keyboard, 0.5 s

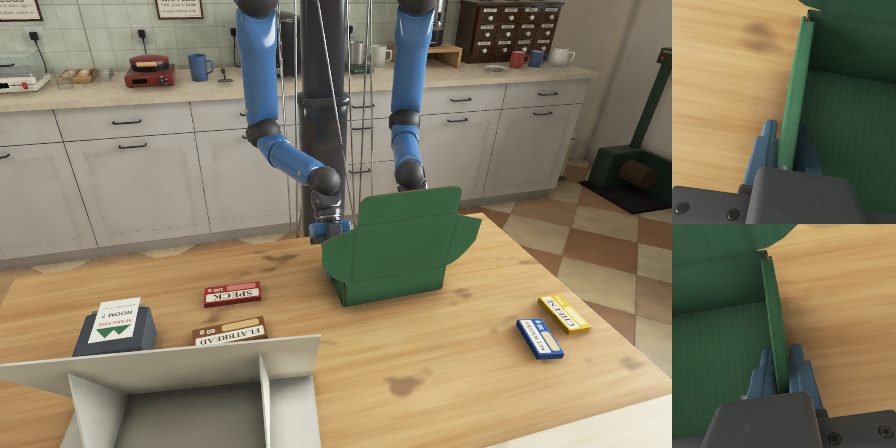R 8 642 823, 13 81 -57, -96 -5 -29, 14. L 244 652 895, 21 83 -52, -96 6 -28, 15. Base. Camera 683, 1 52 85, 100 -2 0

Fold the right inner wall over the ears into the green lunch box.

R> a2 f20 w1 x1 L> z15
